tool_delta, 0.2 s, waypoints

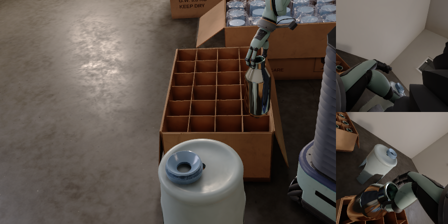R 241 755 1223, 0 100 0, -78 0 -62, 42, tips 13 13 105, 18 68 105, 3 67 105. L 504 706 792, -81 -6 58, 58 4 82, 81, tips 13 10 103, 18 -89 104, 3 -89 105. Camera 1316, -7 61 79, 99 11 0

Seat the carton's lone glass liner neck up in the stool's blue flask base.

R499510492500500500485t503531491i499478496m501489497 L500500500
